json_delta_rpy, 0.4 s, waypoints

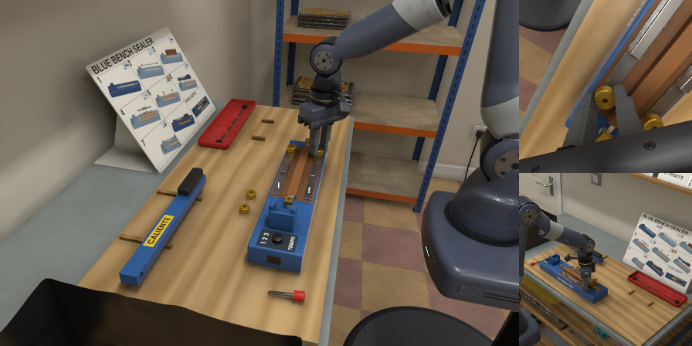R 439 -82 948, 0 0 -100, 64 77 0, 21. Base. Camera 380 759 1408, 20 -82 -54, -97 -25 2

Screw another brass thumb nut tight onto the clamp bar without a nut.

{"arm": {"position": {"x": -1.8, "y": 0.4, "z": -0.5}, "rotation": {"roll": 0.2, "pitch": 0.2, "yaw": -55.3}, "grip": 0.11}, "base": {"forward": 0.0, "left": 0.2, "turn_left": 0.0}}
